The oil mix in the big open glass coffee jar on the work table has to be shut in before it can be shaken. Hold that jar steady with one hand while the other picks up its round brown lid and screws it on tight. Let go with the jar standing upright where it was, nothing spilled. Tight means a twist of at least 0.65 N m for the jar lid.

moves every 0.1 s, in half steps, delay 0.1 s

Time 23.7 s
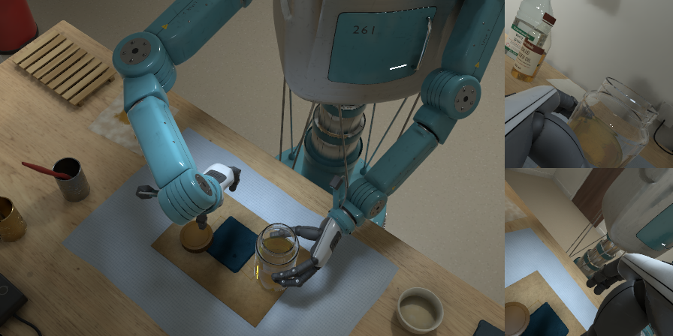C557 R483743388499600500546500589089t515495624i521600626m504598625e453692428 L515772374404528496496500600078t515498624i521405626m504405625e604730447

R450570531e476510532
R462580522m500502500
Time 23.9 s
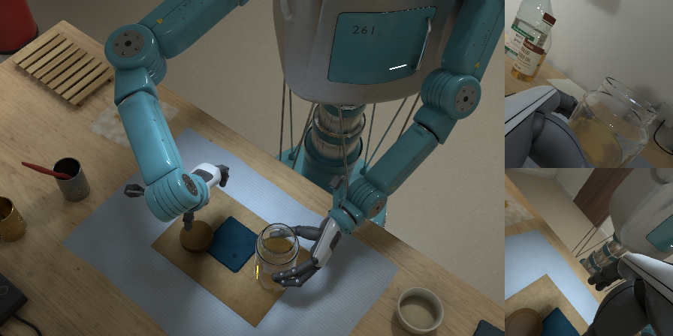C557 R477750392499600500546500589096t515488623i521603625m504605625e449692433 L515772374404528496496500600078t515498624i521405626m504405625e605730447

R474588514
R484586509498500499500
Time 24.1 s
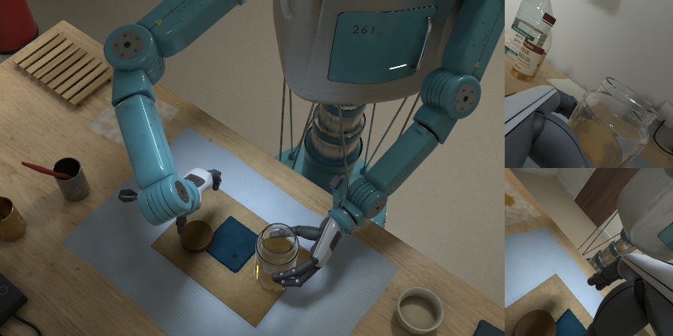C557 R473759394500600501546500589096t515487623i521602626m504606625e448694435 L515772374404528496496500600078t515498624i521405626m504405625e604729447

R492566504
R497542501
